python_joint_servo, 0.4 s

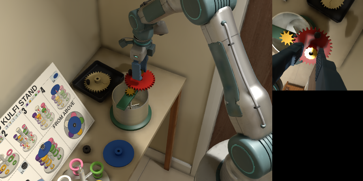R joints 16 38 100 0 42 145, 573 -160 177, 1 0 -100, 31 -95 0, 35. Torso joints 256. Camera -70 607 1234, 43 -49 -76, -75 -66 0
arm.servo_j([0.288, 0.659, 1.747, 0.003, 0.728, 2.535])
arm.gripper.move(0.035)
torso.move(0.256)

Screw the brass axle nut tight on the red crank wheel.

arm.servo_j([0.262, 0.671, 1.715, -0.005, 0.751, 1.617])
